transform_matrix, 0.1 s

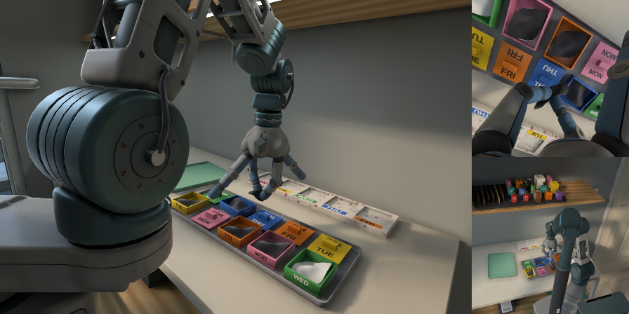R 530 -41 861, 1 1 -100, 25 97 1, 1, tips 0 -9 157, 128 0 134, 0 11 158, -128 0 134. Base. Camera 94 -367 1102, 69 66 -28, 70 -71 5
matrix: -0.969 0.246 0.007 0.530 0.246 0.969 0.006 -0.041 -0.005 0.008 -1.000 0.861; gripper: 0.001; thumb: 0.000 -0.009 0.157; index: 0.128 0.000 0.134; middle: 0.000 0.011 0.158; ring: -0.128 0.000 0.134
base: 0.000 0.000 0.000

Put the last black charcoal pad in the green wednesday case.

matrix: -0.926 0.377 0.000 0.507 0.377 0.926 -0.001 -0.094 0.000 -0.001 -1.000 0.862; gripper: 0.000; thumb: 0.000 -0.008 0.156; index: 0.128 0.000 0.133; middle: 0.000 0.008 0.157
